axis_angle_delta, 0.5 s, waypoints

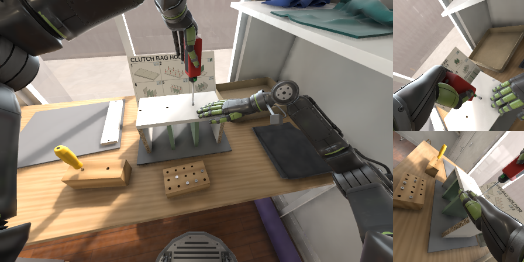R 480 -102 137, 7 23 -97, 23 94 24, 30, tips 55 104 74, 27 143 97, 4 155 101, -18 145 97, -40 123 85. L 564 20 346, 2 -3 -100, -98 21 -2, 26, tips 40 -28 121, 16 -73 125, 3 -63 123, -12 -59 120, -28 -64 109. Base. Head 0 47. Camera 97 0 526, 68 0 -73, 0 -100 0

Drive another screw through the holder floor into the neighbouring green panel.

right position: -0.3 -0.4 -2.3; rotation: -0.90 0.42 0.08 7.0; gripper: 1.5; thumb: 0.0 0.0 0.0; index: -0.1 -1.1 1.0; middle: 0.2 -3.0 2.3; ring: 0.1 -0.3 0.4
left position: 0.1 -0.1 -1.3; rotation: 0.08 0.50 -0.86 1.7; gripper: 1.1; thumb: -1.0 -4.0 -1.8; index: 0.3 2.8 -0.9; middle: 0.1 0.9 -0.4; ring: 0.0 0.0 0.0; little: 0.0 0.0 0.0
base: 0.0 0.0 0.0
head: -0.1 -0.1
